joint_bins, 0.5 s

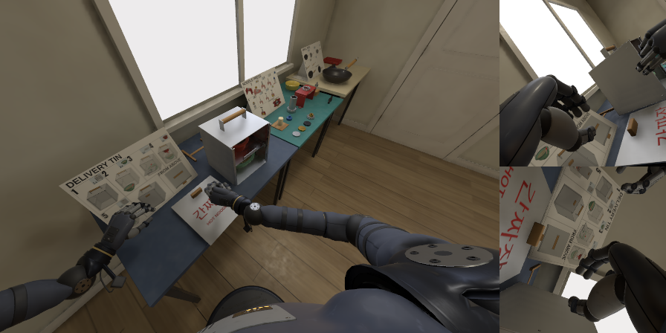R joints 27 30 -67 103 -39 -28 2, 549 -9 163, 96 -4 -28, 7 100 7, 35, tips 15 22 124, 24 72 125, 7 72 126, -10 41 66, -21 39 60. L joints 66 71 -123 108 -97 -48 162, 478 244 183, 63 -44 -64, -52 37 -77, 22, tips 15 -28 124, 21 -66 125, 4 -65 125, -13 -65 121, -27 -67 109. Torso joints 783. Base. Head -16 48. Camera 126 -21 732, 64 -18 -74, -28 -96 0

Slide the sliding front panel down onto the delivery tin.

128 92 137 119 168 88 139 94 128 128 128 128 128 128 128 128 128 128 128 128 128 128 128 128 128 128 128 128 128 128 60 128 128 128 128 128 128 128 128 128 128 128 128 128 128 128 128 128 128 128 128 128
